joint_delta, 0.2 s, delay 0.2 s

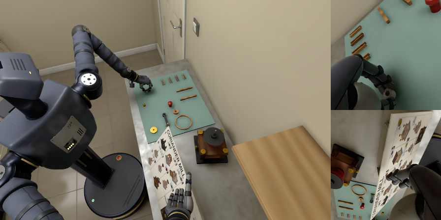R joints 89 14 -61 49 -72 97 -62, 623 9 375, -24 94 -24, 1 -25 -97, 96, tips 15 -12 123, 21 106 124, 4 106 125, -13 107 122, -28 104 102. L joints 70 135 -131 121 -10 -18 106, 114 574 35, 0 0 -100, -76 -65 0, 9, tips 15 -35 124, 24 -58 125, 6 -59 125, -10 -41 58, -21 -40 52. Torso joints 760. Base. Camera 660 -136 1019, -29 50 -82, 91 41 -7

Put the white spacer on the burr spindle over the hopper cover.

R500499500498500500499500t500500500r500500500 L356462672601615429497491t501490497i499506498m500505498r499499499l500499499 B500500500
